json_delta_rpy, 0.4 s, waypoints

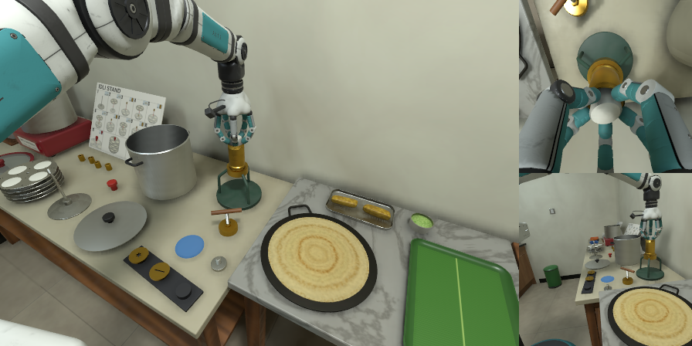R 785 -61 996, 0 0 -100, 97 23 0, 31, tips 0 -23 146, 24 -8 146, 14 19 146, -14 19 146, -24 -8 146. Base. Camera 104 -274 1383, 79 16 -59, 20 -98 0

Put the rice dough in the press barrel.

{"arm": {"position": {"x": -0.1, "y": 0.0, "z": -0.4}, "rotation": {"roll": 0.0, "pitch": 0.0, "yaw": -0.3}, "grip": 0.22, "thumb": {"thumb_x": 0.0, "thumb_y": -2.3, "thumb_z": 0.4}, "index": {"index_x": 2.0, "index_y": -0.7, "index_z": 0.4}, "middle": {"middle_x": 0.6, "middle_y": 1.2, "middle_z": 0.2}, "ring": {"ring_x": -0.6, "ring_y": 1.2, "ring_z": 0.1}, "little": {"little_x": -2.0, "little_y": -0.4, "little_z": 0.5}}, "base": {"forward": -0.3, "left": -0.1, "turn_left": 0.0}}
